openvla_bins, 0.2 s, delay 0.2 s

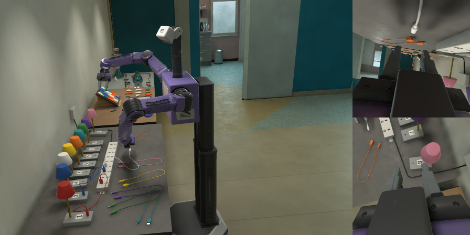R -546 -210 2299, -4 95 -32, -100 -2 5, 40. L -311 169 2032, -3 25 97, -100 6 -4, 40. Base. Camera 1757, -4 -93 -36

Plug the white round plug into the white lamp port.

128 128 128 128 128 128 108 129 138 134 128 128 128 70 128 128 128
